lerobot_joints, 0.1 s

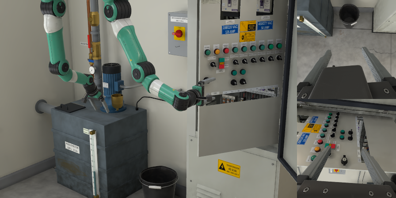R joints 101 24 51 -91 94 -15, 170 -598 1205, 99 -12 0, 0 0 -100, 80. L joints 0 -5 74 0 -40 0, 330 199 925, 48 0 -88, 0 -100 0, 80. Torso joints 564. Base. Camera -1609 -1420 1769, 80 53 -30, 55 -84 -2
{"right_j1.pos": 101.0, "right_j2.pos": 24.5, "right_j3.pos": 50.6, "right_j4.pos": -91.1, "right_j5.pos": 93.8, "right_j6.pos": -14.7, "right_grip.pos": 100, "left_j1.pos": 0.0, "left_j2.pos": -5.1, "left_j3.pos": 73.6, "left_j4.pos": 0.0, "left_j5.pos": -39.7, "left_j6.pos": 0.0, "left_grip.pos": 100, "t1.pos": 564.2, "forward.pos": 0.0, "left.pos": 0.0, "turn_left.pos": 0.0}

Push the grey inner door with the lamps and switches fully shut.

{"right_j1.pos": 101.2, "right_j2.pos": 24.4, "right_j3.pos": 50.7, "right_j4.pos": -91.1, "right_j5.pos": 93.9, "right_j6.pos": -14.7, "right_grip.pos": 100, "left_j1.pos": 0.1, "left_j2.pos": -5.2, "left_j3.pos": 73.7, "left_j4.pos": 0.0, "left_j5.pos": -39.8, "left_j6.pos": -0.1, "left_grip.pos": 100, "t1.pos": 564.2, "forward.pos": 40.8, "left.pos": -3.7, "turn_left.pos": 0.8}
